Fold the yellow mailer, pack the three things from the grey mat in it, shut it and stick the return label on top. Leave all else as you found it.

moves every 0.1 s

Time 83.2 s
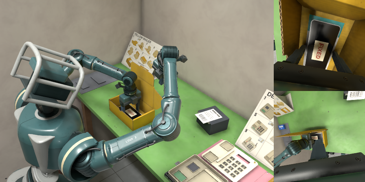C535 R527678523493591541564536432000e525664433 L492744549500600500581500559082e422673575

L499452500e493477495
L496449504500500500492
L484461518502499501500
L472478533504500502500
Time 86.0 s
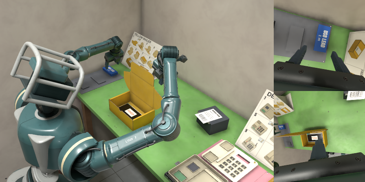C535 R527678522493591541564536432000e525664433 L462727649482591537581493558074e414679580

L497513511
L495527520500499500500
L495539518
L498538510
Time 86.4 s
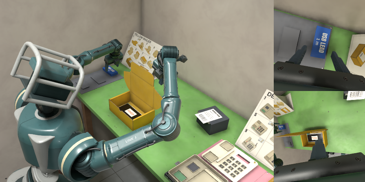C535 R527678523493591541564536431000e525664433 L461734654482591536581493559074e420687579

L499527505
L500514502
hold
hold
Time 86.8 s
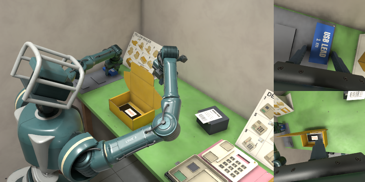C535 R527678522493591541564536431000e525664433 L461744656482591536581493559074e422692578

hold
L500500500500500500471
hold
hold
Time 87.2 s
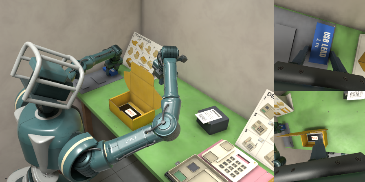C535 R527678522493591541564536432000e525664433 L460744656482591536581493559059e422692578

hold
hold
hold
L500497500
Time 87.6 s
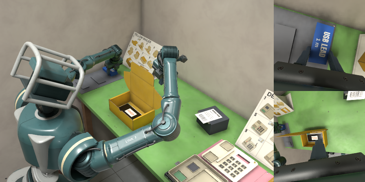C535 R527678522493591541564536431000e525664433 L460744656482591536581493559051e422692578

L500483499500500500492
L499469497
L496469491
L493480485499500500500e468472511
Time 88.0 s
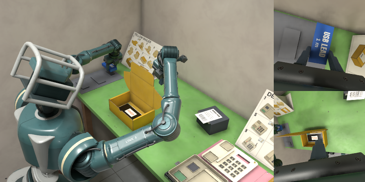C535 R527678522493591541563536432000e525664433 L460734654482591537581493558051e417685580

L491486482499500501504e468477509
L490487479e471480507
L487487471499500501500
L481488460498500501500
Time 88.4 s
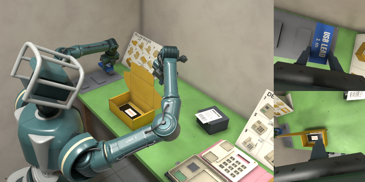C535 R527679523493591541563536431000e525664433 L454728643480591536581494558051e403676584

L478488453498500502500
L478488451498499502500
L484489449497499502500e471487498
L490490448497499502500
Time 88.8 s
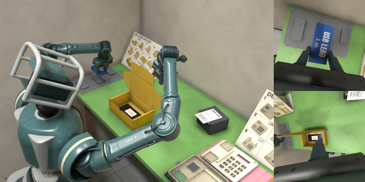C535 R527678523493591541564536432000e525664433 L446723625479591534581497559051e386670585

L501492447498500502500
L511494448
L521496450499500501500e519489495
L529498453e529489494
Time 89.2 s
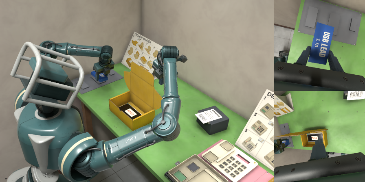C535 R527678523493591541564536431000e525664433 L450721601477591533581499559051e386666583

L534499456e535490492
L535501457e538493491
L535501457e539494489
L535501458e539495486
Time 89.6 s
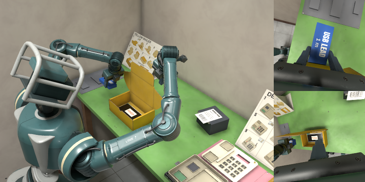C535 R527678522493591541564536431000e525664433 L465721582476591533581500559051e402663579

L535501458e540496483
L535501459e540497481
L535500458
L534500458
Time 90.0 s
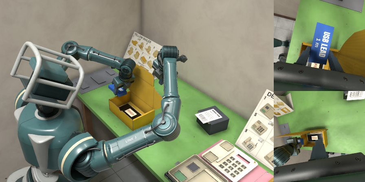C535 R527678522493591541564536432000e525664433 L477721567476591533581500559051e419661571

L534501458
L534501459
L531501462e533501469
L528500467e527495467
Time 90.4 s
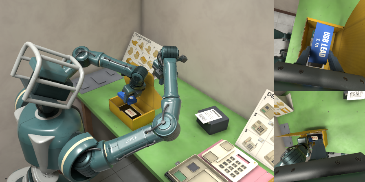C535 R527678522493591541563536431000e525664433 L491722549476591532581500559051e434663559

L518500479e517493475
L507500491
hold
hold
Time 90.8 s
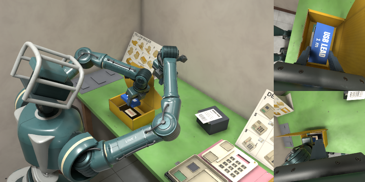C535 R527678523493591541564536431000e525664433 L495722543477592532581500559051e439661552

L500516502
L501534503
L500544503
L500540501
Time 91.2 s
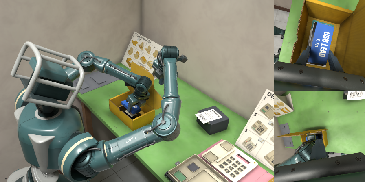C535 R527678523493591541564536431000e525664433 L496735544476592532581500559051e440666554

L500529500
L500517500500500500510
L500507500500500500509
hold
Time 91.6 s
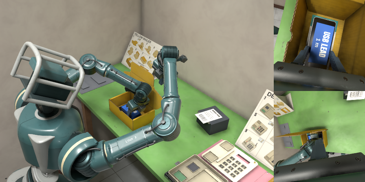C535 R527678522493591541564536431000e525664433 L496742544476592533581500559060e442671555

hold
L500497500
L500481499e497488497
L500464499500500500460e494479495
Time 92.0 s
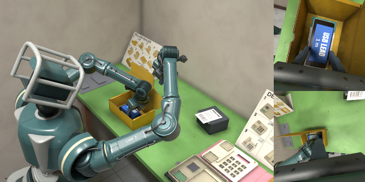C535 R527678523493591541564536431000e525664433 L496739544476592532581500559060e441669555

L498452501500500500460
L495451504500501500460
L491465509498508498460
L487483515495514496467
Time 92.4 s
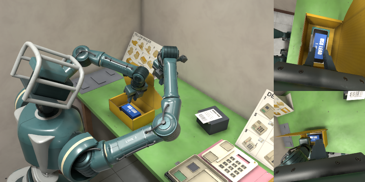C535 R527678522493591541563536432000e525664433 L493720546481593532585499553020e436660556

L483495520494517495500
L482497522494518495500
L481498522495518496500e462498527
L480498522494518496500e461500525
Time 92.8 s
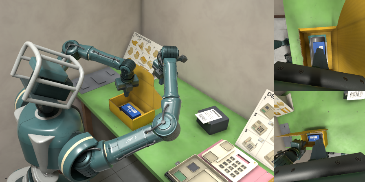C535 R527678522493591541564536432000e525664433 L485719556495596527596497529000e421659568

L480498522494518495500
L480499521494518495500
L480499521494518495500
L480498521494518496500
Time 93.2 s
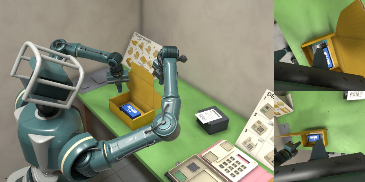C535 R527678522493591541564536432000e525664433 L477718565508598518600491503000e403662579

L480498522495518496500
R500500501 L480498521495518495500
R497499507 L481498521494518495500
R493497514501500501500 L484497521494519496500
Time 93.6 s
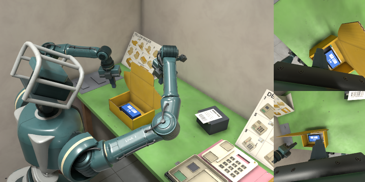C535 R526678524493591541563536432000e525664434 L469717574518598506596483478000e387669585

R490496520502499501500 L489497522494518496500
R489496522502499502500 L493495521494518496500e483509502
R488496524502499502500 L498494522495518495500
R488495525502500501500 L503493522495518495500
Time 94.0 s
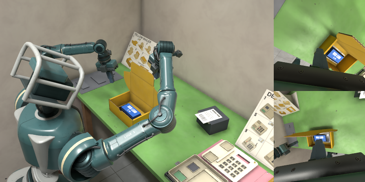C535 R521676534490589544563540433000e523663442 L467715583525597492586475455000e379674586

R488495526503500501500 L508493522494518495500
R488495525503499501500 L513492522494519496500
R489496524502499501500 L516492522495519496500
R489496523502500501500 L518491521495518495500
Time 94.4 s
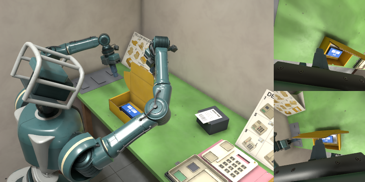C535 R516675544489588546563542435000e519662450 L473711592526594477569465437000e386676587

R490496521502500501500 L518491522495518495500
R492496518502499501500 L517491521495517495500
R495498511 L511495513497511497500
hold
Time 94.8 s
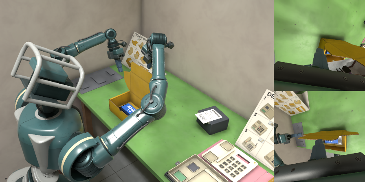C535 R513673551487587548563544437000e515661457 L479708599525590466554457427000e399677585

L500499501
hold
hold
R499508499500501500500
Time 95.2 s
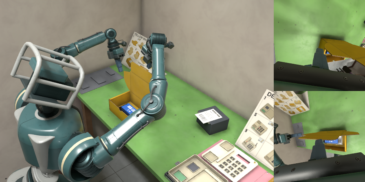C535 R513673551487587548563545437000e515661457 L479708599525591466554458427000e399677585

R498515498e508504491
R499515499
R499511499
R494508496
